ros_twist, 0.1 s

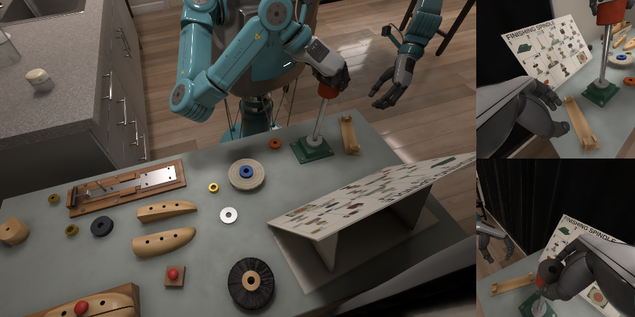R 483 -51 270, -10 45 -89, 97 26 2, 30, tips 15 15 124, 15 77 125, 6 45 63. L 482 161 131, -20 -41 -89, -90 44 0, 33, tips 15 -23 124, 23 -71 125, 7 -71 125. Base. Camera 865 -467 661, -56 22 -80, 43 90 -5

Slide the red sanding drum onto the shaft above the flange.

right_twist: {linear: {x: 0.004, y: -0.008, z: -0.136}, angular: {x: 0.00, y: 0.00, z: 0.00}}
right_gripper: {position: 0.016}
right_thumb: {thumb_x: 0.000, thumb_y: 0.000, thumb_z: 0.000}
right_index: {index_x: 0.000, index_y: 0.000, index_z: 0.000}
right_middle: {middle_x: 0.000, middle_y: 0.000, middle_z: 0.000}
left_twist: {linear: {x: 0.000, y: 0.000, z: 0.000}, angular: {x: 0.00, y: 0.00, z: 0.00}}
left_gripper: {position: 0.034}
left_thumb: {thumb_x: 0.000, thumb_y: 0.000, thumb_z: 0.000}
left_index: {index_x: 0.000, index_y: 0.000, index_z: 0.000}
left_middle: {middle_x: 0.000, middle_y: 0.000, middle_z: 0.000}
cmd_vel: {linear: {x: 0.000, y: 0.000}, angular: {z: 0.00}}
